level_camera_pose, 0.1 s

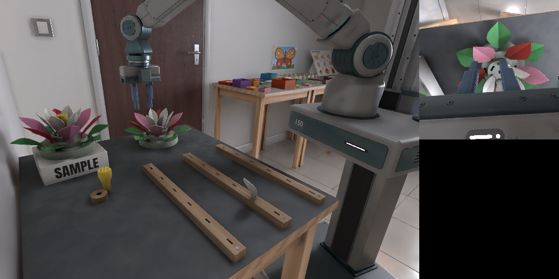R -209 185 758, 1 100 0, 81 -1 58, 32. Base. Camera 1080, 1 37 93, 100 -2 0
R448546439501600500581499558032 B500500500

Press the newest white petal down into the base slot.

R449543438501600500580499560032
